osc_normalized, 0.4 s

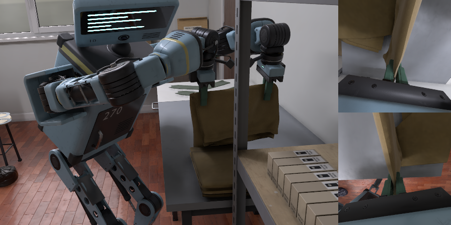R 449 45 231, -12 13 -98, 68 -71 -18, 8. L 611 189 232, -13 12 -98, -67 72 18, 8. Base. Camera 994 -859 570, -57 75 -34, 81 59 -5

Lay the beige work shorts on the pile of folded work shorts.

[0.114, -0.130, -0.120, 0.004, 0.004, 0.003, 0.87, 0.114, -0.128, -0.123, 0.009, -0.001, 0.004, 1.00, 0.000, 0.000, 0.000]
